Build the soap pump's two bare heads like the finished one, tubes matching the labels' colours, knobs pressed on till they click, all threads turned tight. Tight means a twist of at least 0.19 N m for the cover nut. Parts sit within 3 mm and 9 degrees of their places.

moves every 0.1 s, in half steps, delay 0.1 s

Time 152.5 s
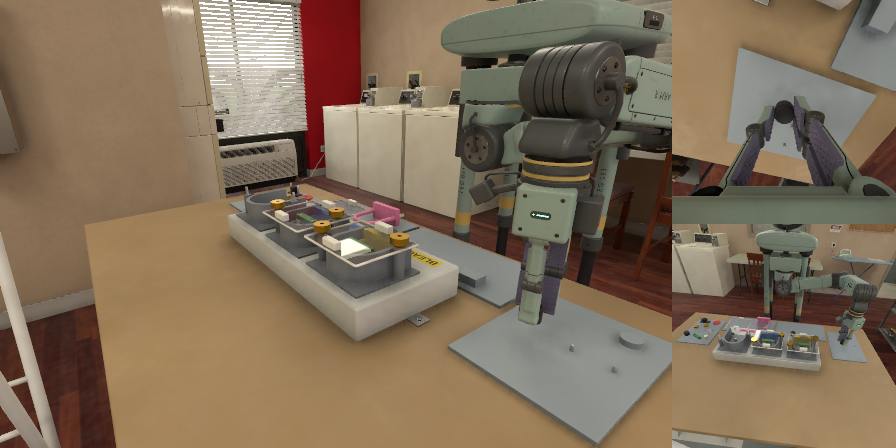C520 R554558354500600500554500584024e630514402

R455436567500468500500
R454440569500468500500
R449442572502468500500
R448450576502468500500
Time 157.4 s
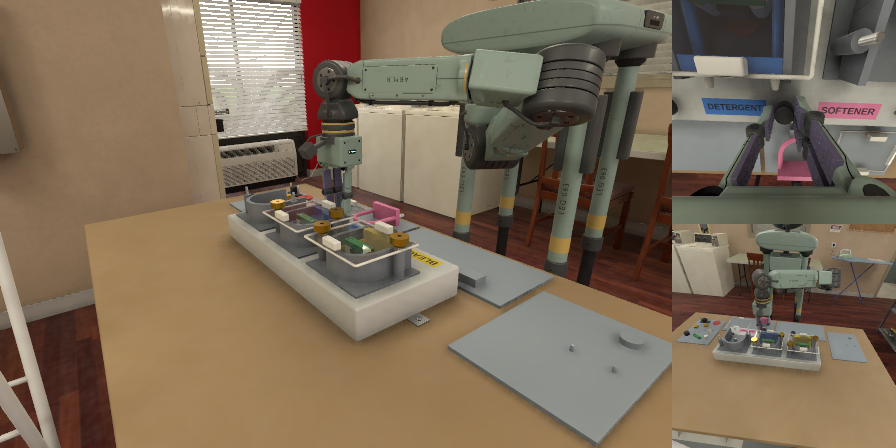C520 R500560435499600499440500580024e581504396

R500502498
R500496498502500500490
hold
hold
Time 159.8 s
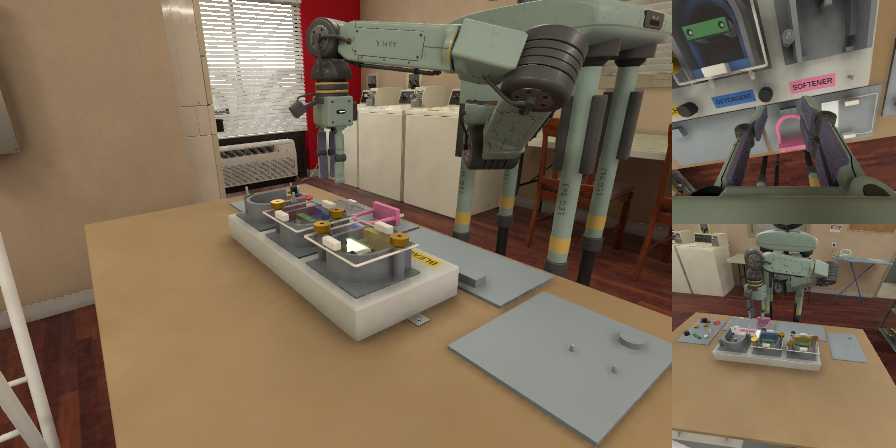C520 R495543451500600500470500595053e569498401

R468522595500536500500
R468522595500538500500
R469522593502538500500e417520529
R471524592502536500500e406544530
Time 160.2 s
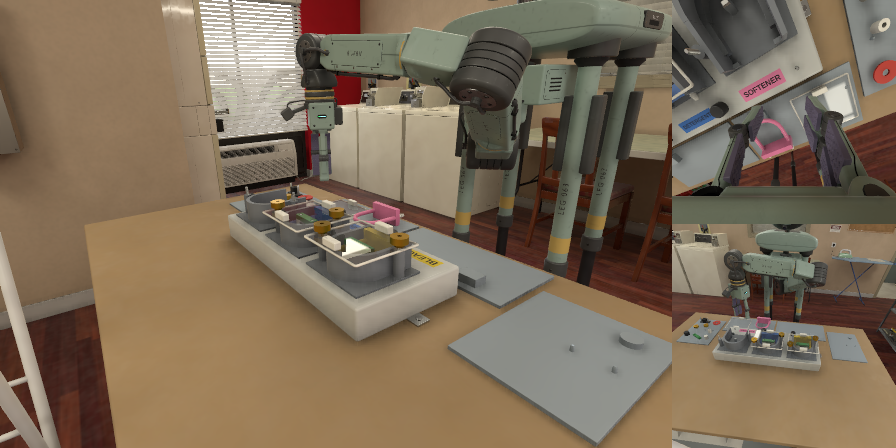C520 R488547472500600500498500600053e551499408

R471526592502536500500e408544537
R469528593502536500500e419528546
R469530591500536502500e428518550
R471534592500536502500
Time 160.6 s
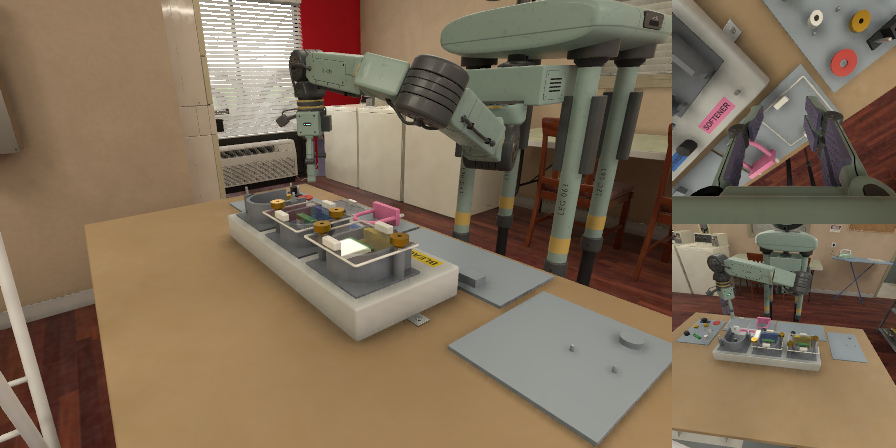C520 R482552489500600501522499598053e532506418

R472538588502536500500
R473540584502534500500
R477532567501528502500
R484522548501520502500
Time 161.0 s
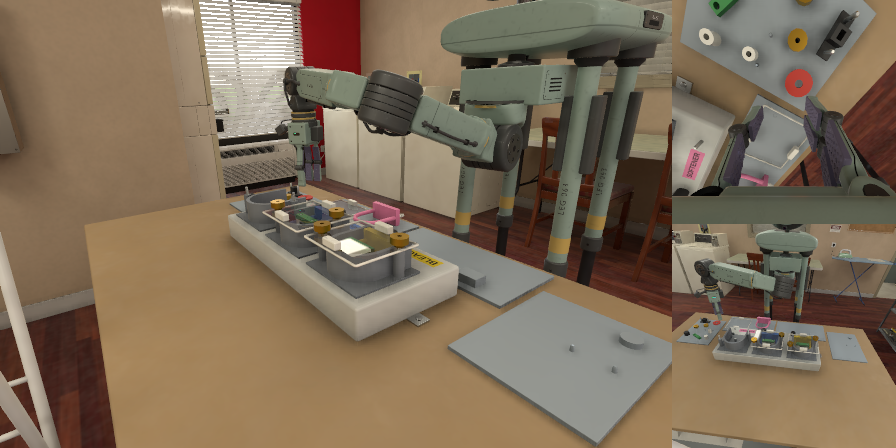C520 R477561508501600500547499588053e520510431

R492512525
R496504507500502500500
hold
hold
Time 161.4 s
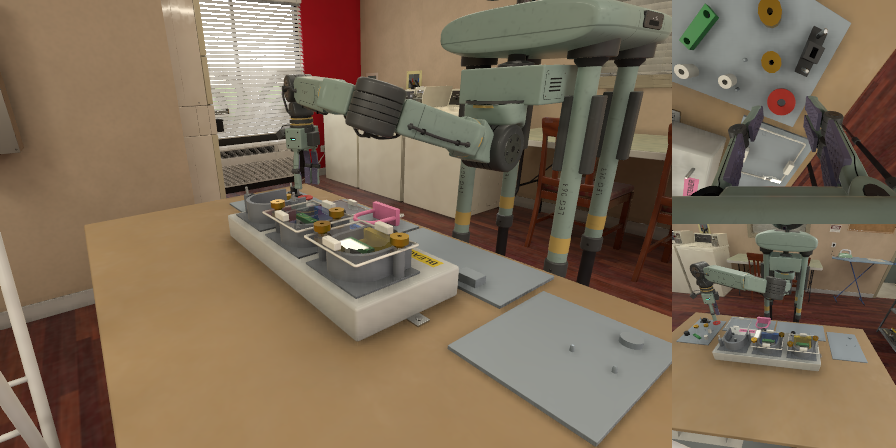C520 R475563513500600500552499585053e518511433

R499520496
R495540495500500502500
R495542497
R498532500
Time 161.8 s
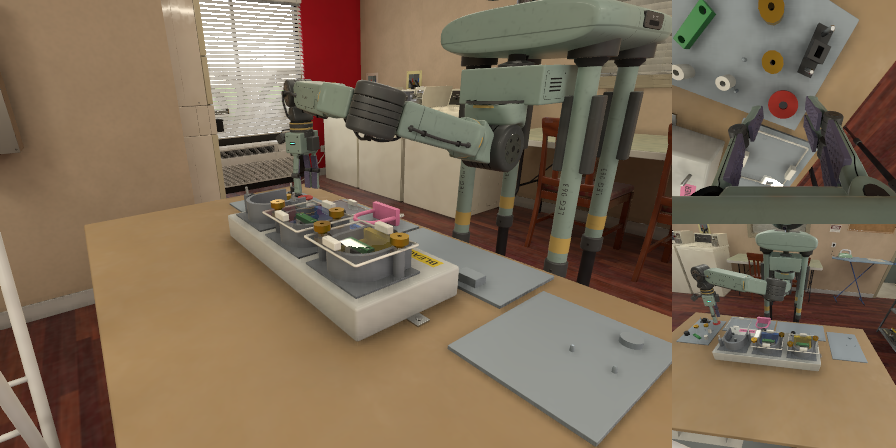C520 R474568512500600500552500585053e517514432

R500518500
hold
hold
R500500500502500500481
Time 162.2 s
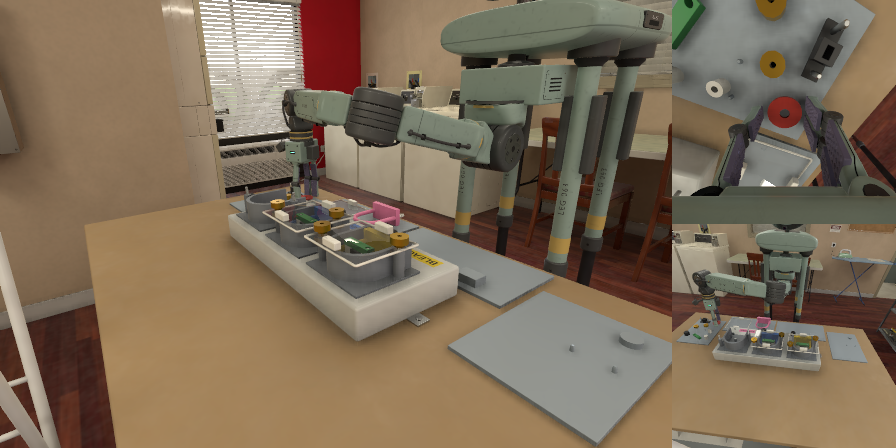C520 R474572512500600500552500585053e517515432

hold
hold
hold
hold
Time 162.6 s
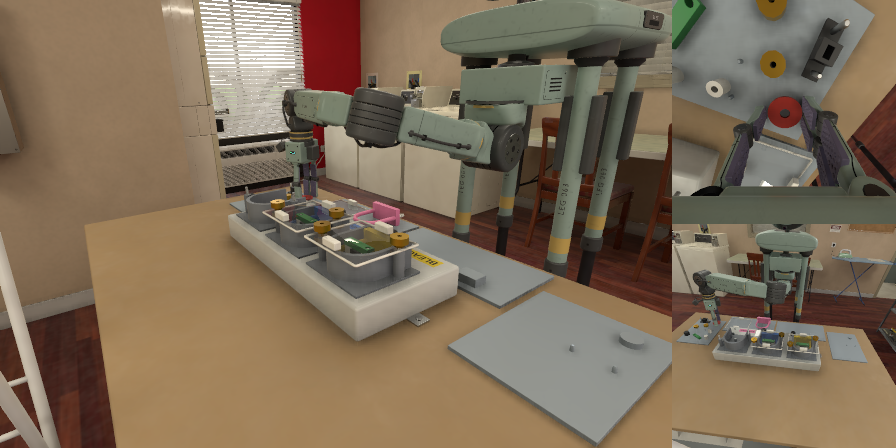C520 R474572512499600501552500585040e517515432

hold
R500500500500500500493
hold
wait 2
R500476498498502500500
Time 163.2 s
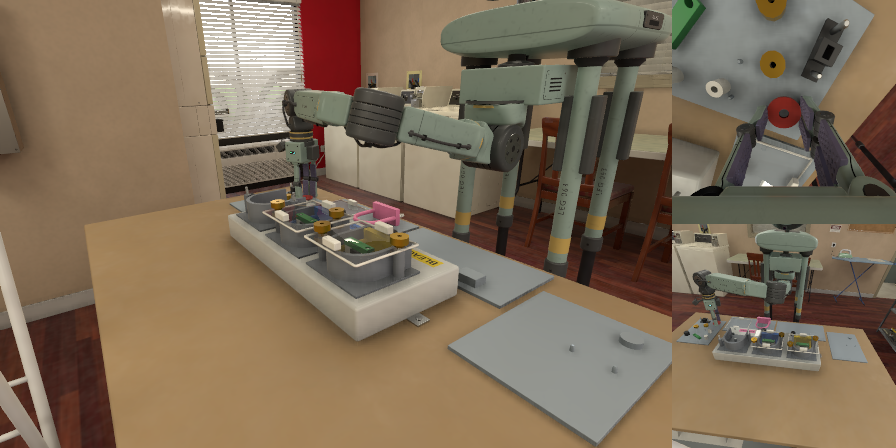C520 R474572512499600501552500585040e517515432

R500452492
R496440468500502500500
R490436440500504500500
R487438420499506498500
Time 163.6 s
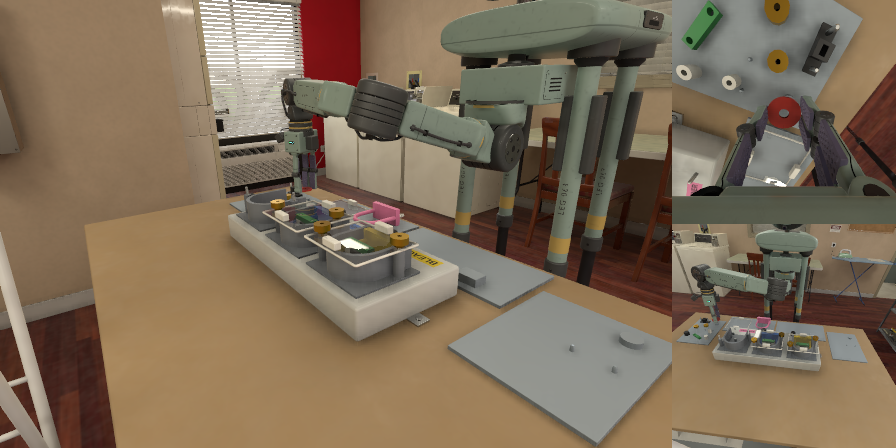C520 R474561507499600500554500584040e521510429

R486442416499506498500
R486444414498506500500
R486446414498506500500
R485452410498504500500
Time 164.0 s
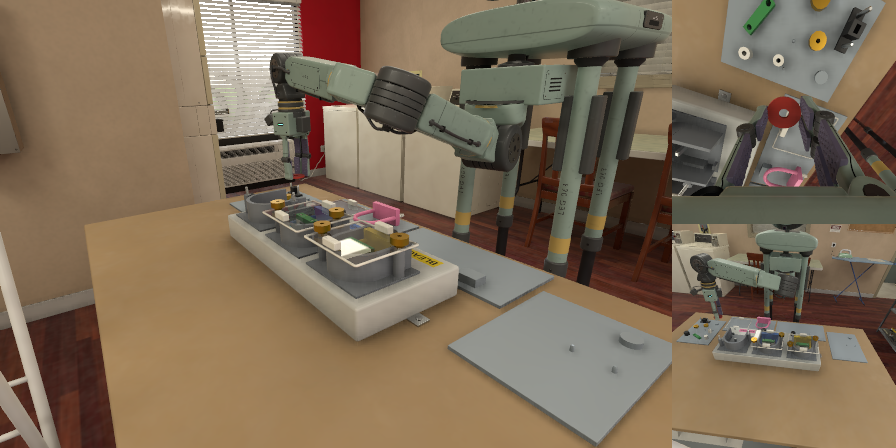C520 R470548489500600500558500582040e529506421

R484464405500504500500
R484478399500506500500
R482490399498506500500
R482496399498506500500e525516473
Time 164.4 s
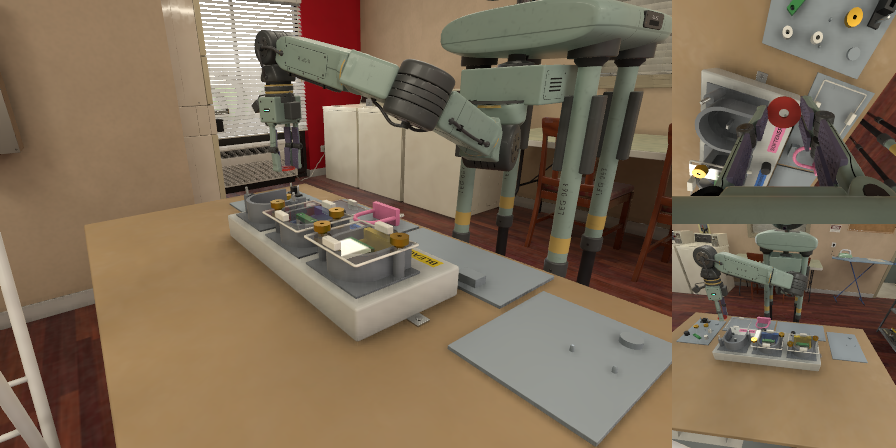C520 R466541465500600500561500579040e536507414

R484500399e525512475
R485506410500504502500e530492481
R488512423498506501500e528486486
R493518453
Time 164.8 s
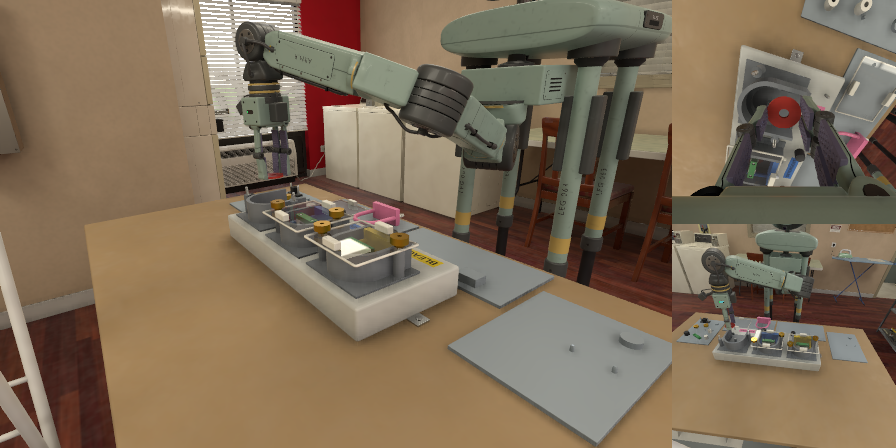C520 R463542447500600500564500577040e542507410

R496524484
R500524500
R501520502
R500510500
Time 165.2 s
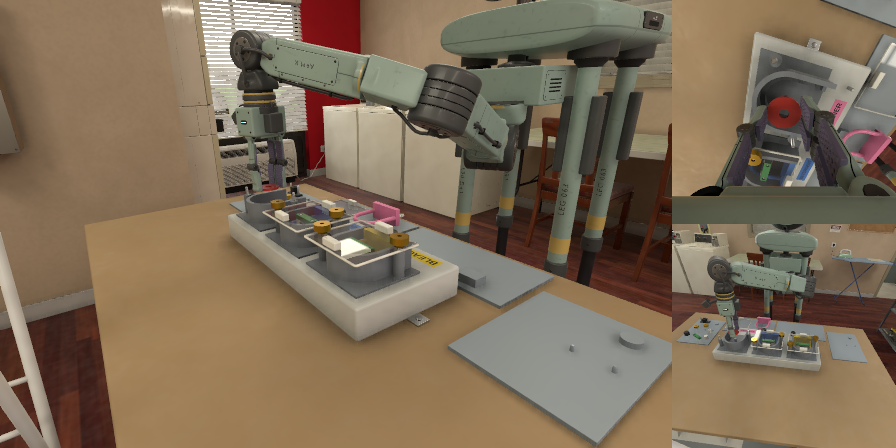C520 R463547443500600499565501576040e543509409

hold
hold
hold
R500504502
R501508502502500500500
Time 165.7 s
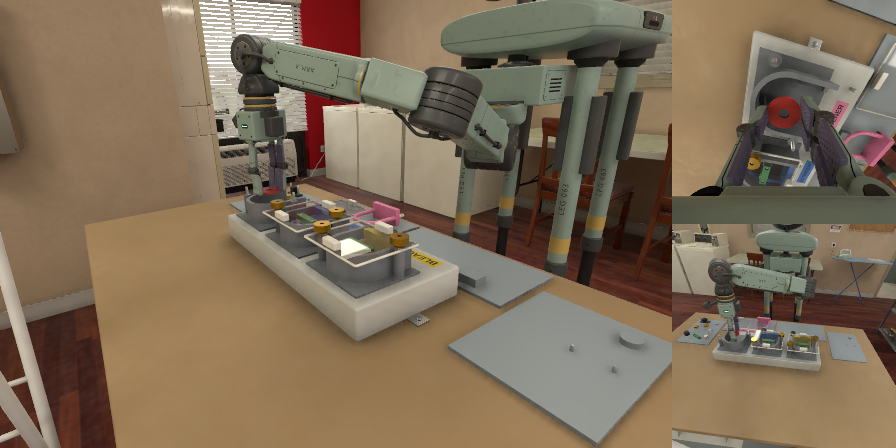C520 R462548443500600499565500576040e543509408

R502510500
R500510500
R500510500
R500510500
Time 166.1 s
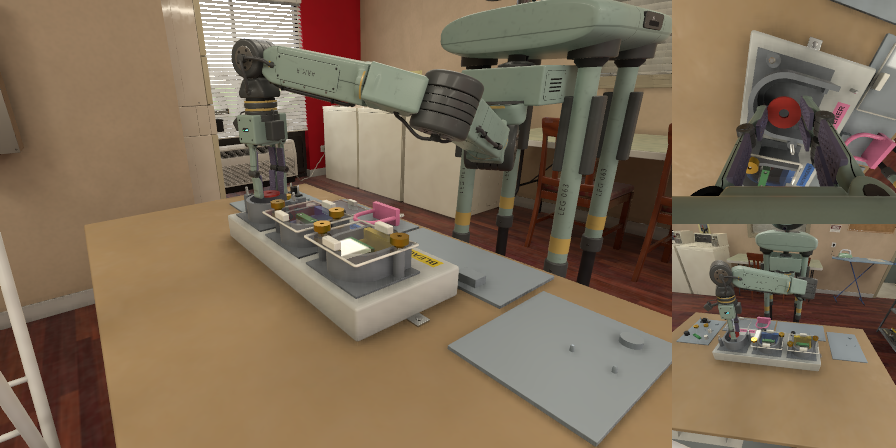C520 R463550443500600500565500576040e543510408

R500510500
R500512500
R500512500
R500512500
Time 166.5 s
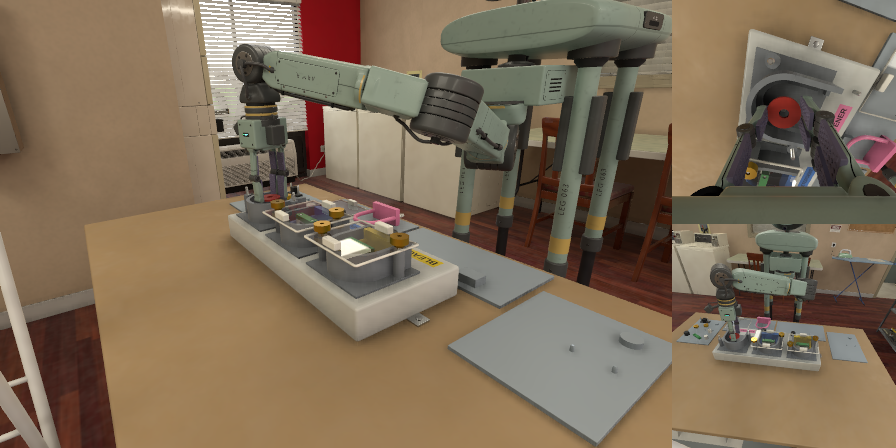C520 R463552443500600500565500576040e543512407

R500510500
R500510500
R500510500
R500510500
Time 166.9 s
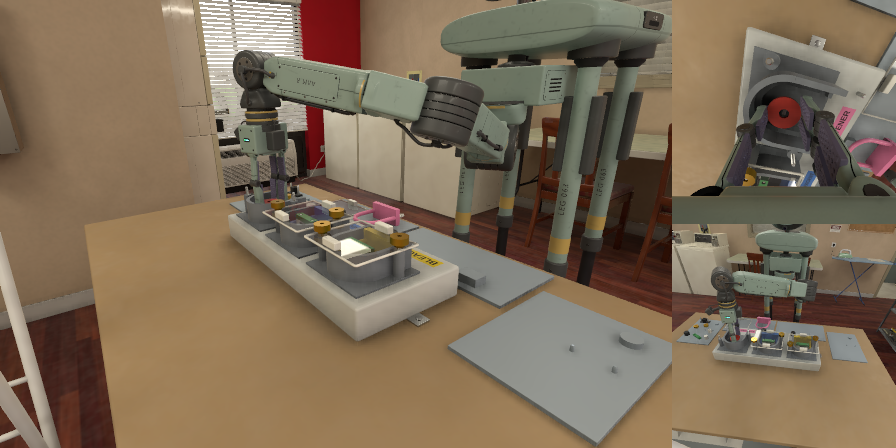C520 R463555444500600500565500576040e543513407

R500510500
R500510500
R500508500
hold
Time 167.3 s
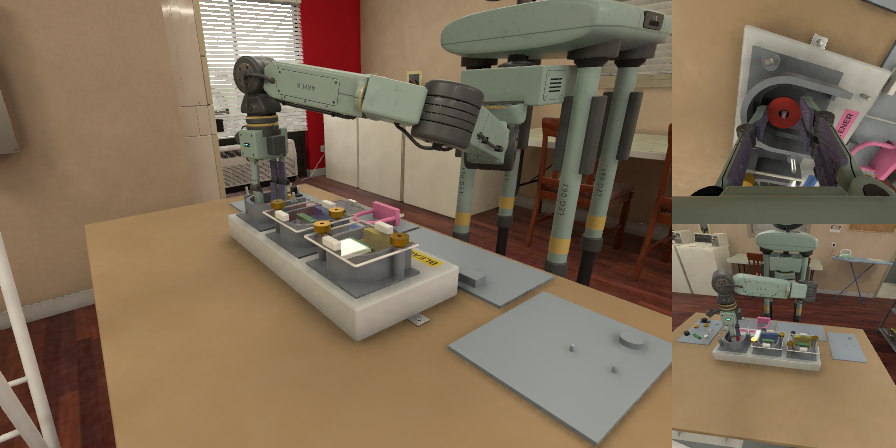C520 R463557443500600500565500576040e543514406

hold
hold
R500500500500500500510
R500500500500500500507
